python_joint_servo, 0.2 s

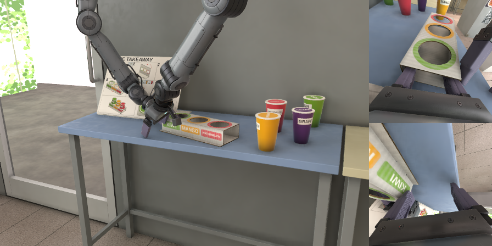R joints -5 38 -89 85 13 -9 -19, 54 -68 32, 17 59 -78, -96 -8 -27, 91. L joints -10 4 -32 46 -42 12 141, 159 -66 20, 16 -88 -46, -98 -17 0, 62. Torso joints 687. Base. Camera -712 -1023 411, 67 69 -29, 71 -70 -3
right.servo_j([-0.087, 0.671, -1.555, 1.485, 0.231, -0.151, -0.323])
right.gripper.move(0.091)
left.servo_j([-0.167, 0.076, -0.550, 0.798, -0.731, 0.213, 2.460])
left.gripper.move(0.062)
torso.move(0.687)
base.move(0.000, 0.000, 0.000)

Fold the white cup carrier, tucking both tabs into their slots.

right.servo_j([-0.098, 0.698, -1.557, 1.537, 0.239, -0.172, -0.334])
right.gripper.move(0.093)
left.servo_j([-0.183, 0.075, -0.540, 0.814, -0.717, 0.195, 2.461])
left.gripper.move(0.045)
torso.move(0.686)
